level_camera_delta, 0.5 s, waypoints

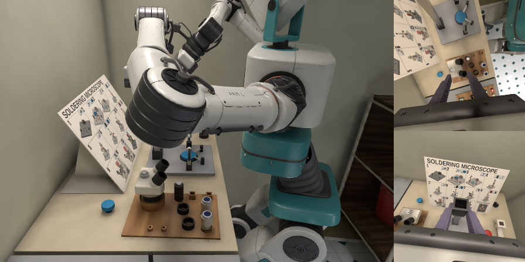R -129 265 844, -67 75 -1, -2 0 100, 38. L -94 297 606, 0 100 0, 99 0 -14, 50. Base. Camera 535, 1 43 90, 100 -3 0

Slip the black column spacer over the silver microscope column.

R500512501500500500490 L500500500500501500500 B500500500
